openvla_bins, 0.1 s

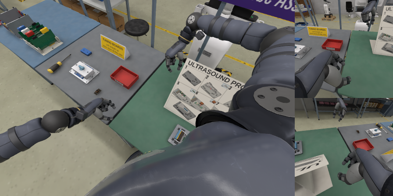R 145 -155 660, 20 73 65, -97 23 4, 15, tips 15 26 124, 16 68 125, 6 43 74, -10 40 66, -22 39 60. L -166 68 582, 56 44 70, -10 88 -47, 25, tips 15 -19 125, 15 -74 125, 7 -44 74, -10 -40 66, -21 -39 60. Base. Head -28 61. Camera 666, 0 -48 -88

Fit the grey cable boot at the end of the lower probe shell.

148 130 132 131 123 121 41 128 128 128 128 128 128 128 128 128 128 128 128 128 128 128 128 128 128 128 128 128 65 128 128 128 128 128 128 128 128 128 128 128 128 128 128 128 128 128 128 128 128
